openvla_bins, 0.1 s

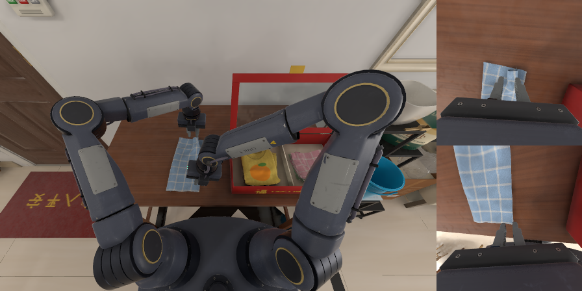R -73 139 626, -26 56 79, 97 15 21, 14. L -116 -53 757, -8 54 84, 100 5 6, 24. Base. Head 0 54. Camera 649, 0 -58 -81

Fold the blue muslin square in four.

128 127 127 128 128 128 32 128 128 127 128 129 128 55 128 128 128 128 128
